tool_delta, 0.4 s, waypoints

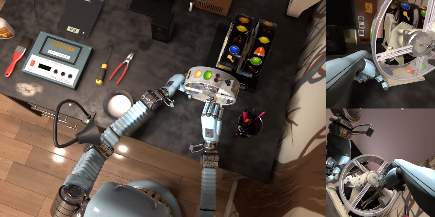R 206 1253 366, 36 40 84, -22 -84 49, 0, tips 17 74 127, 17 105 127, 6 68 81, -10 63 71, -21 61 62. L 132 1363 468, 64 73 -26, -37 0 -93, 35, tips 17 -48 128, 17 -130 127, 7 -69 67, -10 -64 58, -22 -63 51. Camera 1381, 0 96 26, 100 0 0

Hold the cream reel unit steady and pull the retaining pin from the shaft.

R500499500500500500500t499500500i500499500m499500500r500499500l501500499 L496500501501499501485t496489500i501513500m500500500r500500500l500501500
